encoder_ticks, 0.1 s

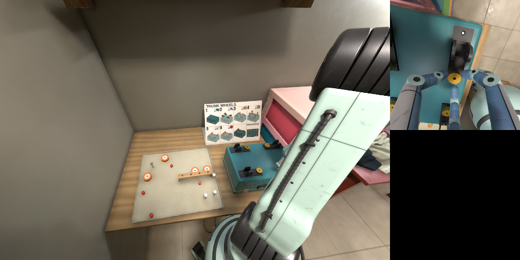R joints 82 17 124 11 39 139, 43 -386 192, -1 1 -100, -64 77 1, 32, tips 0 -24 146, 21 12 147, -22 11 147. Torso joints 282. Base. Camera 38 161 757, 58 -44 -69, -60 -80 0
2979,2237,3461,2177,2493,3635,32,0,-24,146,21,12,147,-22,11,147,282,0,0,2048

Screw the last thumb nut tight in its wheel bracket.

2980,2235,3458,2177,2500,3311,34,0,-24,146,22,12,147,-22,11,146,282,0,0,2048
